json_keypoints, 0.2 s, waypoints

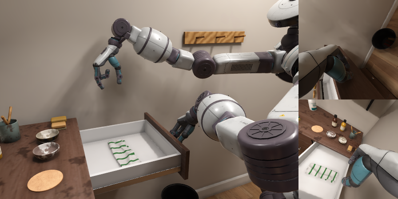R 895 277 1048, -20 -7 -98, 72 66 -20, 38, tips 21 18 153, 21 98 155, 9 54 92. L 591 240 783, 40 46 -79, -56 81 19, 7, tips 24 -39 153, 24 -78 155, 9 -55 93. Camera 362 1091 1275, 36 -88 -31, -92 -38 -1
{"right": {"points": [918.8, 285.8, 1165.5, 873.6, 257.8, 1054.1, 915.5, 296.1, 1042.5], "thumb": [21.0, 17.8, 153.1], "index": [21.2, 98.3, 154.7], "middle": [8.8, 54.1, 92.5]}, "left": {"points": [543.4, 184.2, 877.6, 584.0, 250.4, 785.1, 599.0, 228.9, 780.2], "thumb": [24.0, -39.5, 153.4], "index": [23.7, -78.3, 155.0], "middle": [8.9, -54.9, 92.8]}}

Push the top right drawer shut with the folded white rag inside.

{"right": {"points": [918.9, 285.9, 1165.4, 873.9, 258.0, 1053.9, 915.5, 296.1, 1042.4], "index": [21.2, 97.4, 155.0], "middle": [8.8, 54.5, 92.2]}, "left": {"points": [573.0, 214.5, 873.8, 616.8, 285.1, 786.1, 632.5, 263.1, 780.6], "thumb": [21.7, -38.6, 153.6], "index": [23.9, -77.9, 155.5], "middle": [8.9, -54.9, 92.9]}}
